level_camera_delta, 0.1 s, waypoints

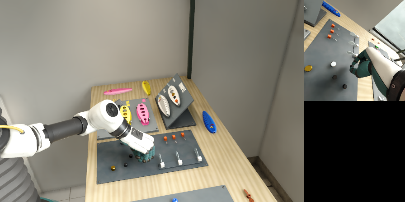R -51 614 608, 0 100 0, 100 0 -9, 1, tips 15 36 124, 16 58 125, 6 44 70, -10 40 62, -21 39 56. Base. Camera 646, -2 53 85, 100 4 0

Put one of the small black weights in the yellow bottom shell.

R477475568500500500499t501506498i501494498m500500496r500501497l500501498 B500500500
